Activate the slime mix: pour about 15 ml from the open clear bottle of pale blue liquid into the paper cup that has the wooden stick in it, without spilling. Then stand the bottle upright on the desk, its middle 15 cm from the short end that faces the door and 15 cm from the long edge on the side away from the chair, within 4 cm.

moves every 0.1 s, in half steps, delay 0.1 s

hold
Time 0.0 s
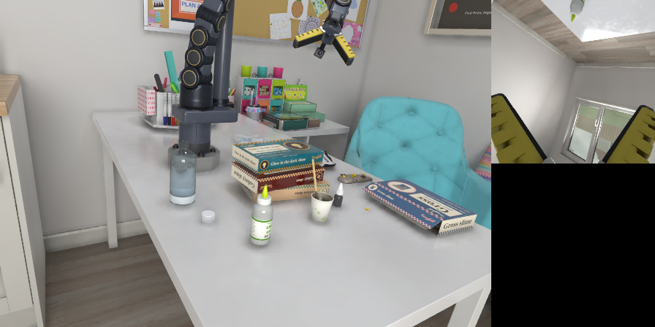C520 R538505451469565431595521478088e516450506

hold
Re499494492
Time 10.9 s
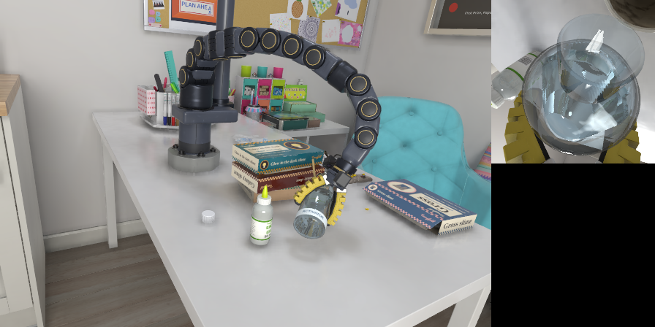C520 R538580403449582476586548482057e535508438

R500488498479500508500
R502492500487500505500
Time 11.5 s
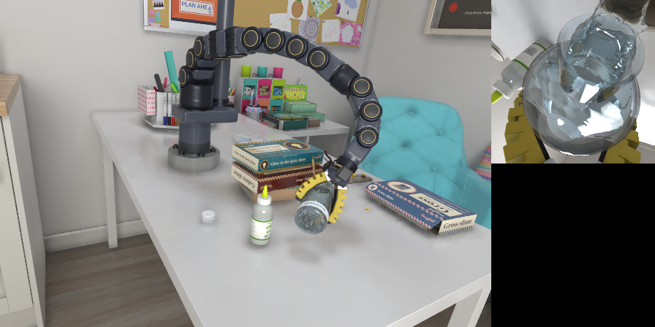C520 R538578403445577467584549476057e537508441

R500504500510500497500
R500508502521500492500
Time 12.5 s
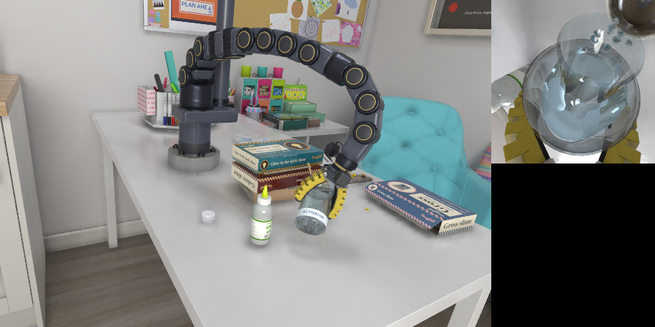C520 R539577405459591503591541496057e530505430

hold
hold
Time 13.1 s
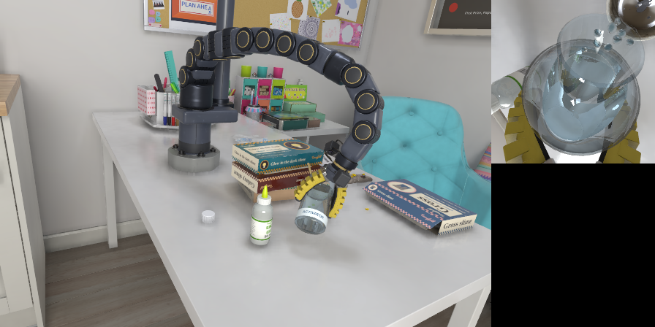C520 R539577405459591504591541497057e530505430

hold
hold
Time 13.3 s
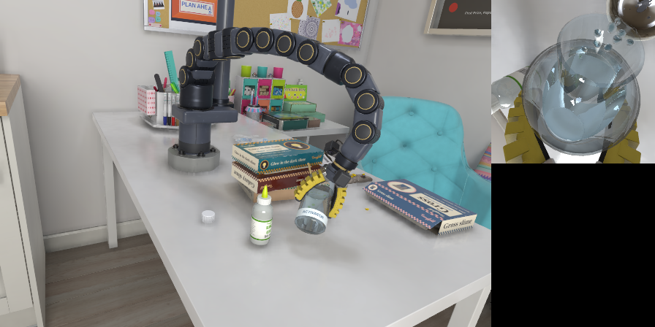C520 R539577405459591504591541497057e530505430

hold
hold
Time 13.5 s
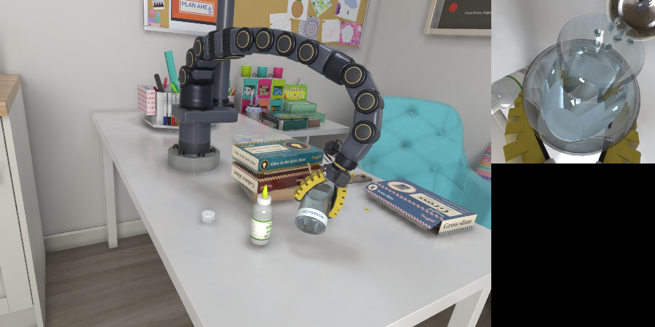C520 R539577405459591504591541497057e530505430

R501496490500502500500
R501492478502506498500
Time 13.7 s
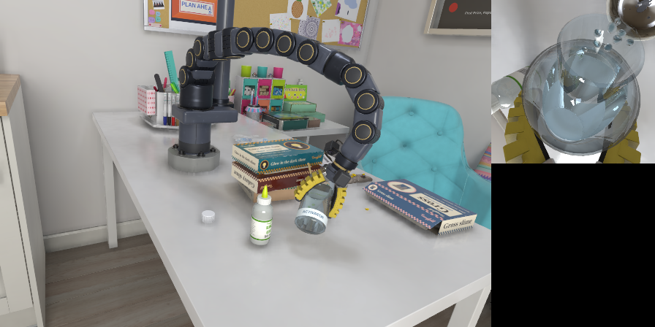C520 R539577404459591504591541496057e530506429

R500488468503514492500
R500486464504522486500
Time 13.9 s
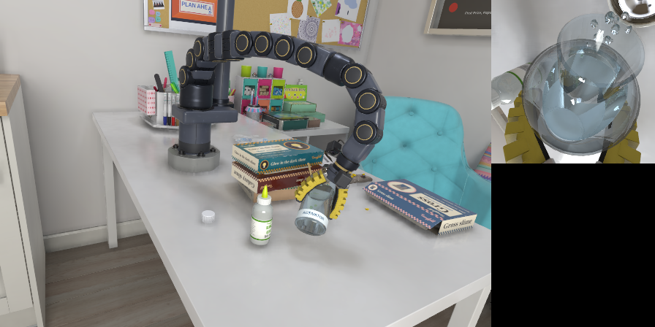C520 R539576401462592507592538492057e528507426

R498488468504526482500
R494490469504530480500
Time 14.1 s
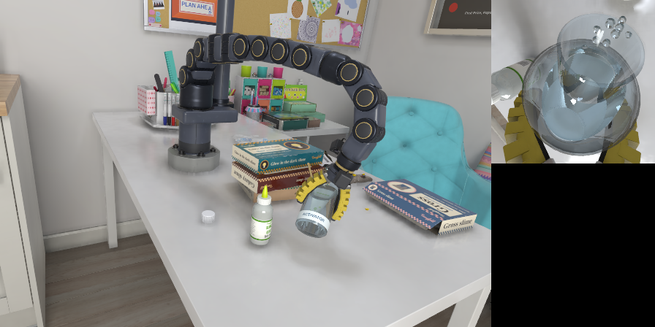C520 R539574397469594513593533484057e525507422

R495492473506530481500
R495494473506532481500
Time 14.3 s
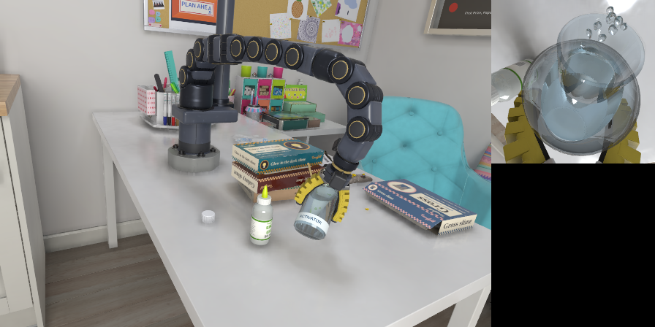C520 R538574394478596518593526474057e521508419

R495492475507532479500
R493494477507532479500
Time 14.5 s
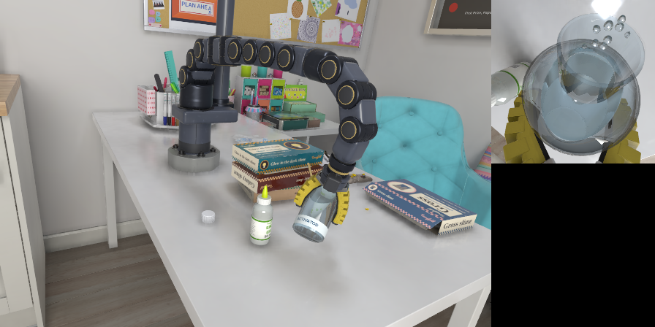C520 R538573391488597523591520463057e517508415

R491494477506532481500
R491494477506530481500
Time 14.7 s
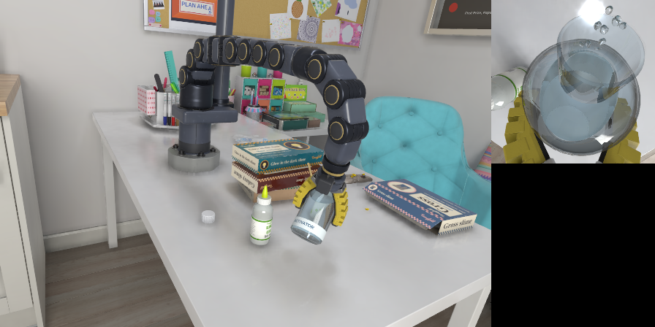C520 R537573389499596526587514452057e512508413

R489494477506530481500
R488496479504532480500
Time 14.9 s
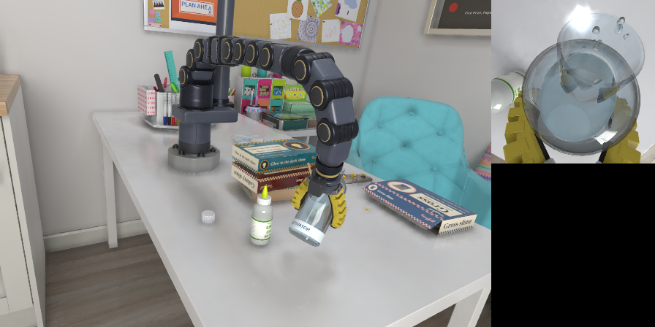C520 R536572386509595528582509443057e508508410

R488496479504532480500
R488496479506532481500
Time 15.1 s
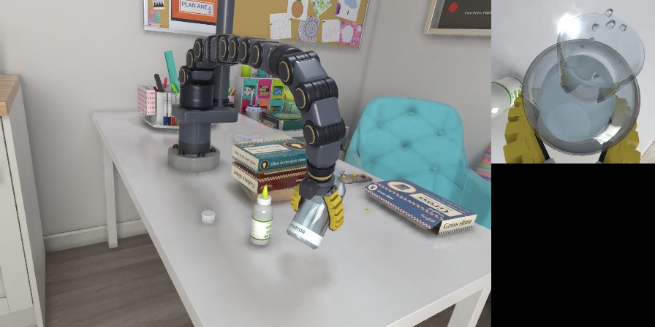C520 R535572384520594528574505433057e503507409

R489498477507532479500
R484500478507530479500
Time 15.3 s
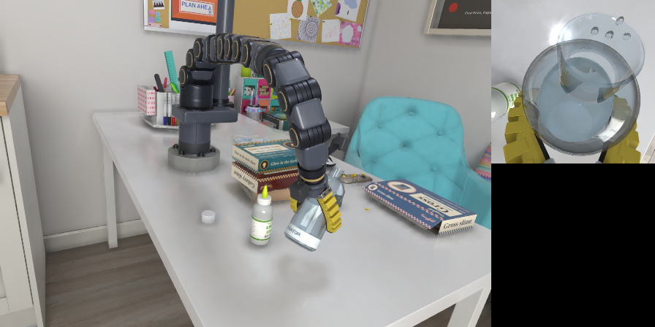C520 R534572381531591528566501425057e499508407

R484500480506530481500
R486500480506532481500
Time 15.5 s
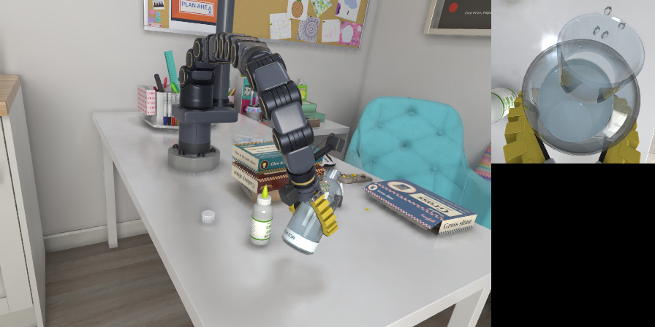C520 R532572378541588526556498417057e494508406

R486500480506532481500
R484502482506532481500
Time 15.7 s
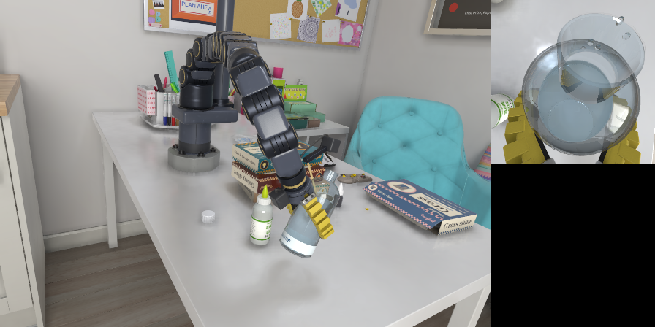C520 R530572376550583522545497411057e490508405

R484504482506530481500
R484502482506530481500
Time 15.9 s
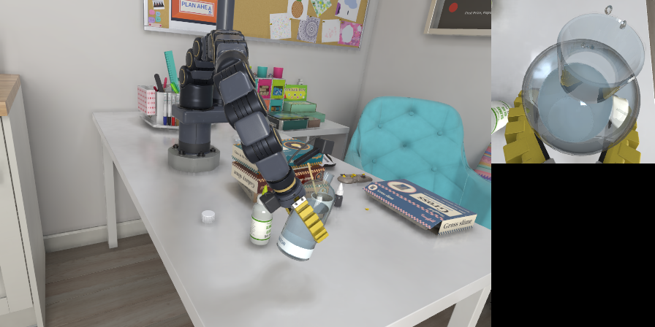C520 R529572374559579518534496406057e486509405

R484502482506530481500
R482506482506532481500
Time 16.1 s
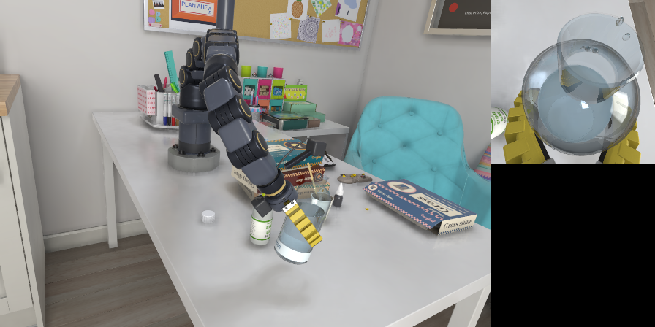C520 R527572372567573513522496403057e482510405

R482508482506532481500
R478510481506530481500
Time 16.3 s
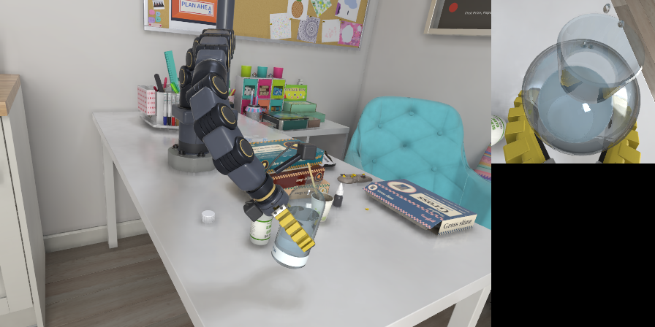C520 R525573370573568506510498401057e478512405

R473520477504528482500
R471530476504522486500
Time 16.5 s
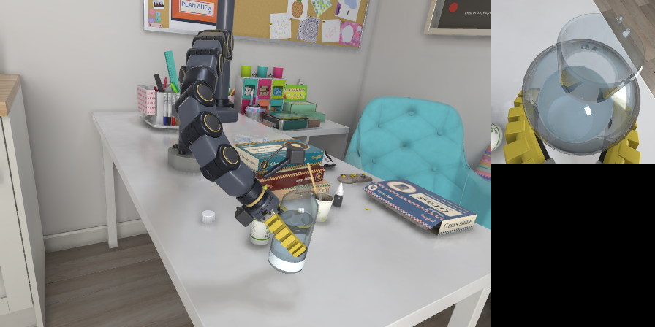C520 R522575367578562499499499400057e475515405

R474534483503514492500
R479530490
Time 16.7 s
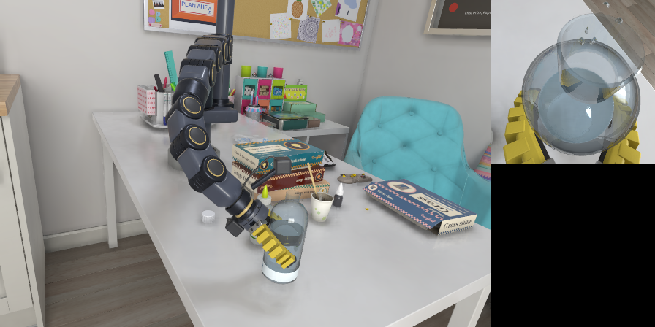C520 R519579365580560495493501400057e473520405

R489522493
R494516497
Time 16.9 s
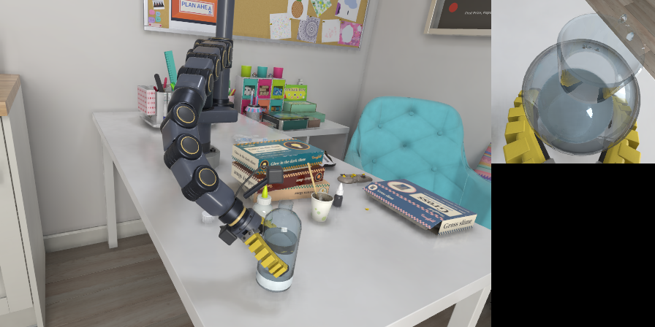C520 R518582364580559495493501400057e473523405

hold
R500508502
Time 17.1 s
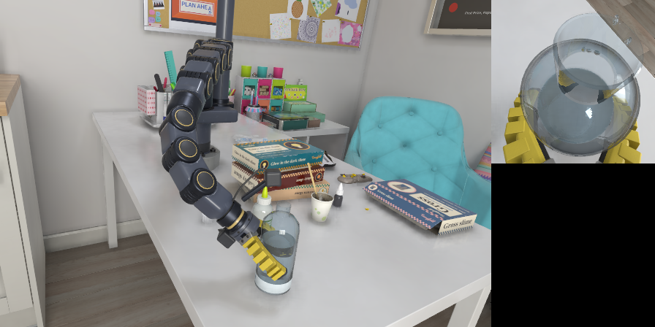C520 R518582364580559494493500400057e472523405

hold
hold
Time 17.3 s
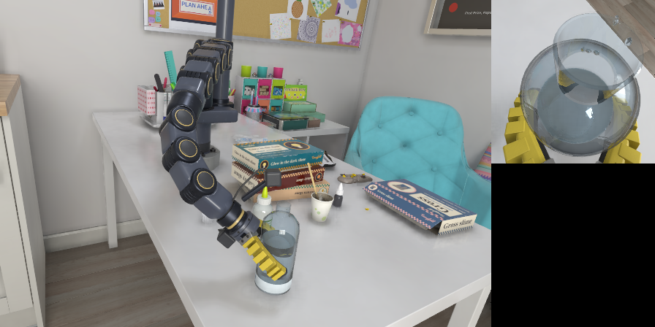C520 R518582364580559494493500400057e473523405

R500500500500500500500
hold
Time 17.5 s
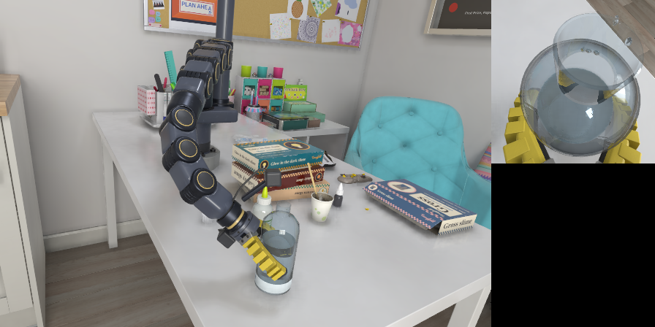C520 R518582364580559494493500400057e472523405

hold
hold
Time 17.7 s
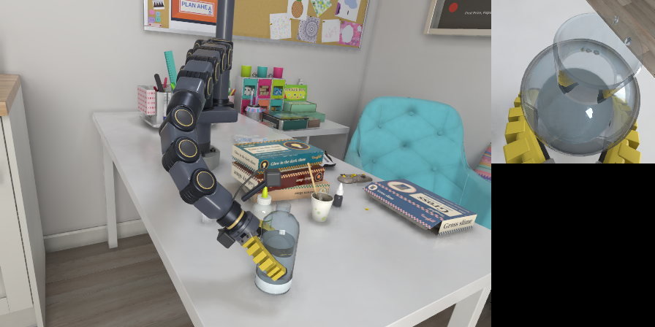C520 R518582364580559494492500400057e472523405

R500498500
hold
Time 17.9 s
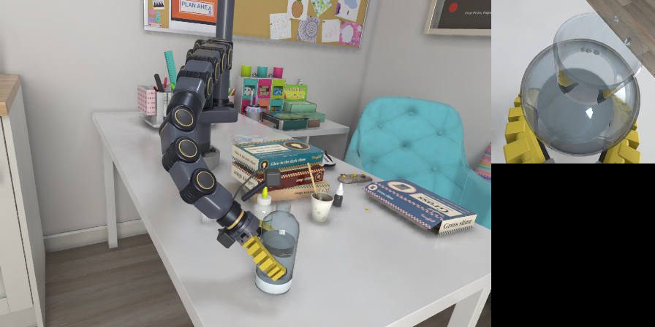C520 R518582364580559494493500400057e472523405

hold
hold
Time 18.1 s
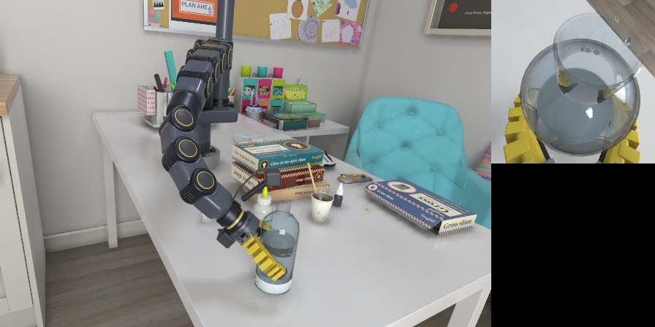C520 R518582364580559494493500400057e472523405

R500500500500500500526
hold
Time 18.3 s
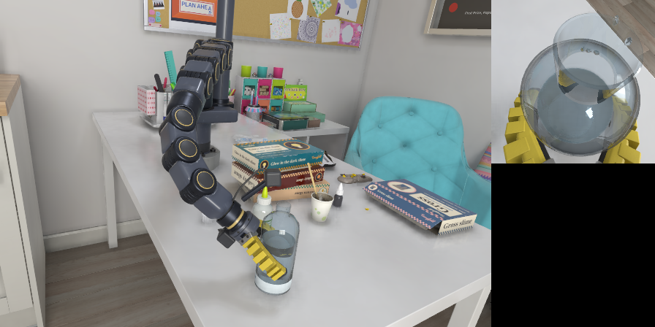C520 R518582364580559494493500400058e472523405

hold
hold
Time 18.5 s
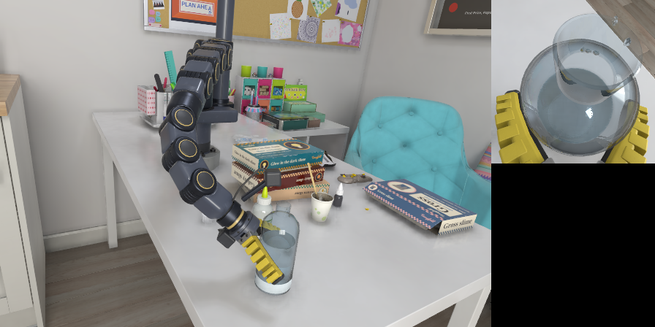C520 R518582364580559494493500400087e472523405

R498500500
R492500503
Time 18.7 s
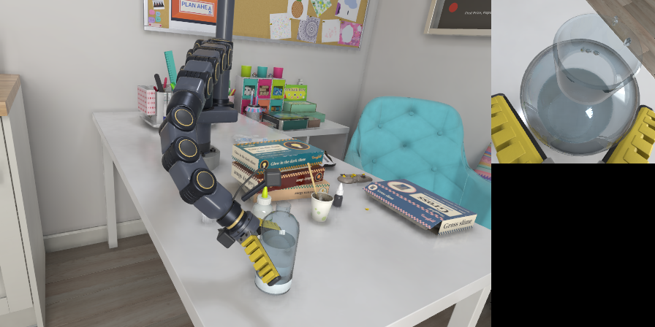C520 R517582364580559494493500400088e472523405

R481496504502498500500
R467476504
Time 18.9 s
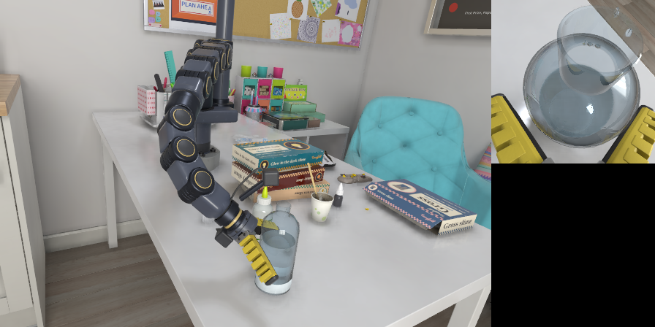C520 R516581364580559495493501400088e471523405

R453456505
R447438504
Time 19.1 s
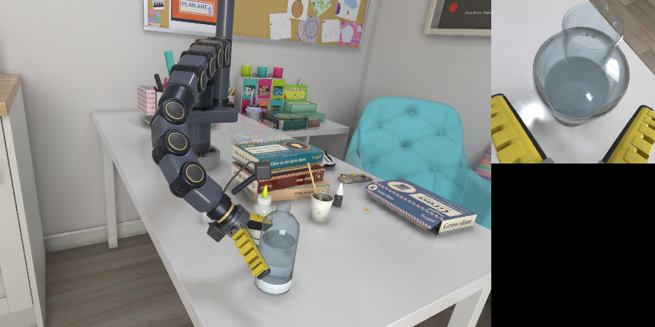C520 R510577365580559495493501400088e467518405

R449426502
R457428503
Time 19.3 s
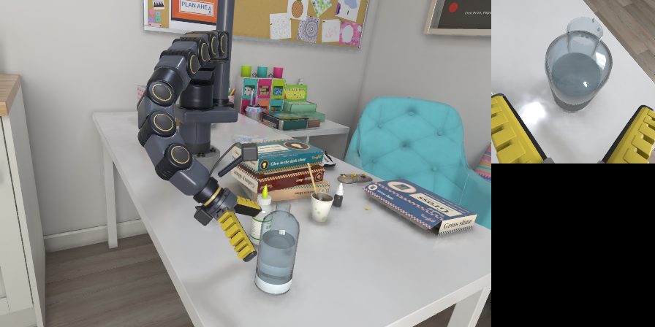C520 R505569365580559495493501400088e462511407

R470438503500500500500
R482458502
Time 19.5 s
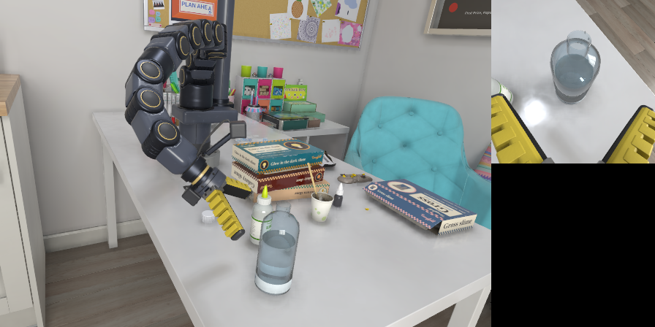C520 R501562365580560495493501400088e459505408

R490474501
hold
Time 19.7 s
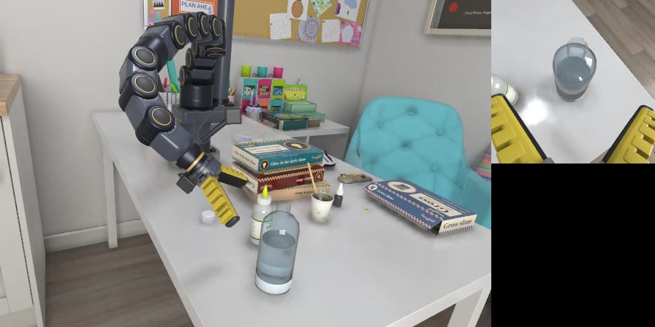C520 R500558365580560495493501400088e458503408

R498498500
hold
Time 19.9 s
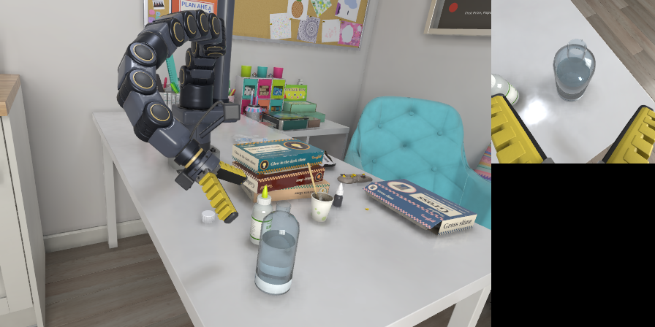C520 R500558365580560495493501400088e458503408

hold
hold
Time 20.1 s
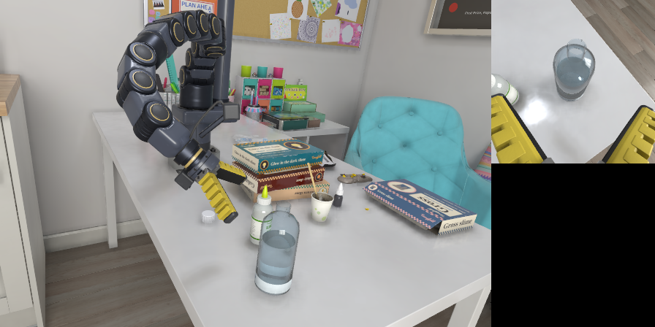C520 R499558365580560495493501400088e458503408

hold
hold
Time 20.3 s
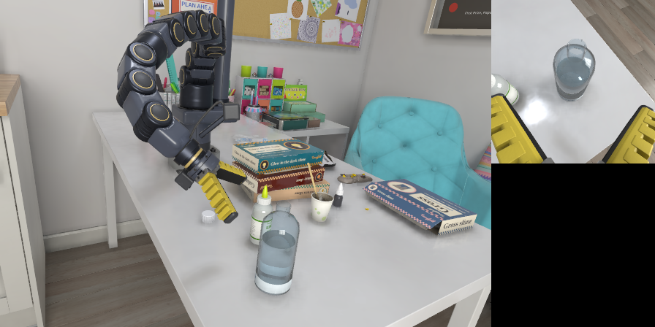C520 R500558365580560495493501400088e458503408

hold
hold
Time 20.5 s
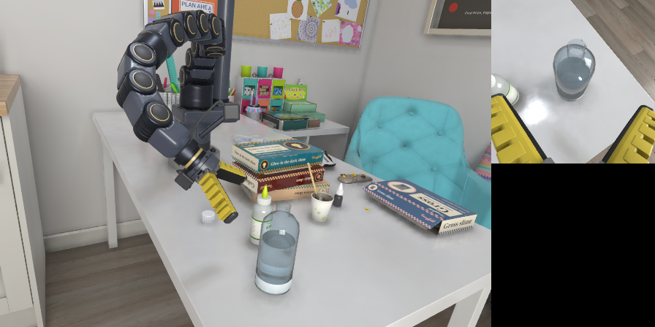C520 R500558365580560495493501400088e458503408

hold
hold
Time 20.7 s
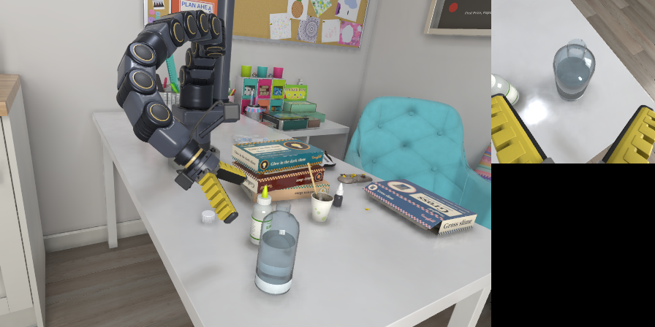C520 R500558365580560495493501400088e458503408

hold
hold
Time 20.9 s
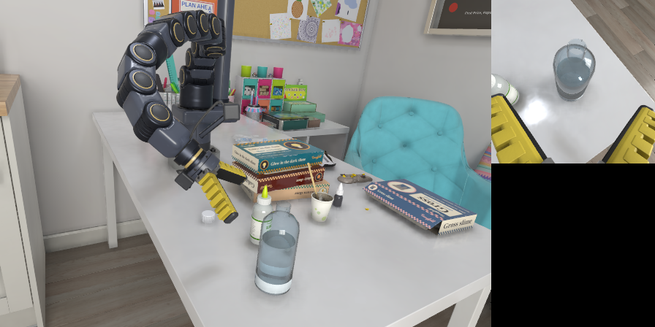C520 R500558365580560495493501400088e458503408

hold
hold
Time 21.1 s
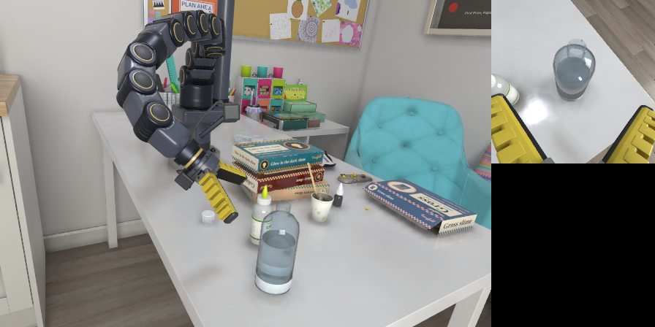C520 R500558365580560495493501400088e458503408

hold
hold
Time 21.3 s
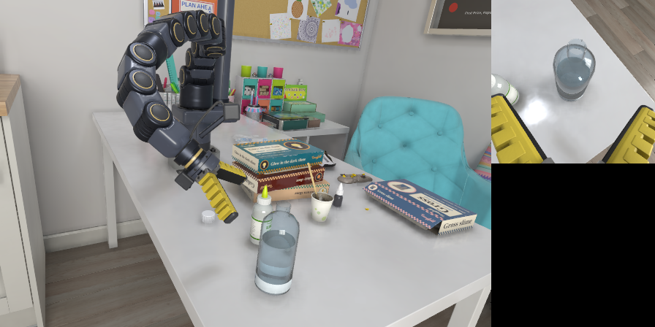C520 R500558365580560495493501400088e458503408

done
